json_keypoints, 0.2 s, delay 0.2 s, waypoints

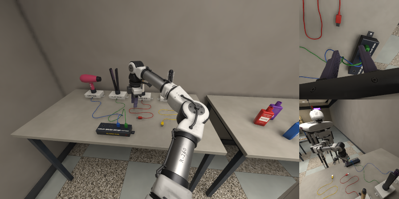R 794 -158 165, 0 13 -99, -100 -1 -1, 40. Base. Camera 252 -35 551, 77 -32 -55, -39 -92 0
{"arm": {"points": [793.3, -173.2, 283.8, 823.7, -157.3, 165.0, 763.9, -157.8, 164.6]}, "base": [0.0, 0.0, 0.000]}

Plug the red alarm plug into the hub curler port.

{"arm": {"points": [800.5, -206.7, 270.1, 834.6, -179.9, 154.3, 775.1, -173.6, 153.7]}, "base": [0.1, 0.1, 0.000]}
